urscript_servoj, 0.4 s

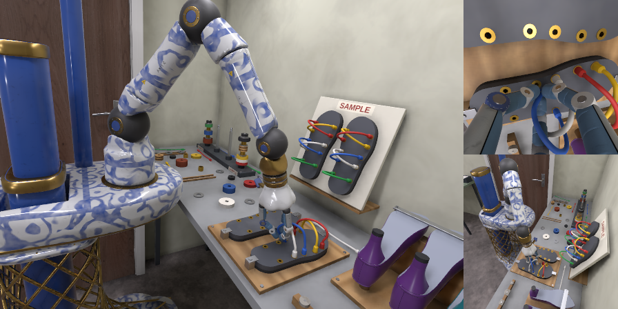R joints 49 32 -1 116 20 21 -33, 379 -333 63, 22 -8 -97, 79 -56 23, 4, tips 0 -10 148, 9 5 147, -9 4 147. Torso joints 534. Base. Camera -59 -765 451, 50 82 -29, 86 -49 9
servoj([0.8637, 0.5509, -0.0097, 2.0318, 0.3466, 0.3725, -0.5746])
rq_move(248)
set_thumb([0.000, -0.010, 0.148])
set_index([0.009, 0.005, 0.147])
set_middle([-0.009, 0.004, 0.147])
set_torso([0.534])
set_base([0.000, 0.000, 0.0000])

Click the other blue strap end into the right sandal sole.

servoj([0.8670, 0.5748, -0.0048, 2.0273, 0.3500, 0.3557, -0.5779])
rq_move(251)
set_thumb([0.000, -0.009, 0.147])
set_index([0.008, 0.005, 0.146])
set_middle([-0.008, 0.005, 0.146])
set_base([0.000, 0.000, 0.0001])
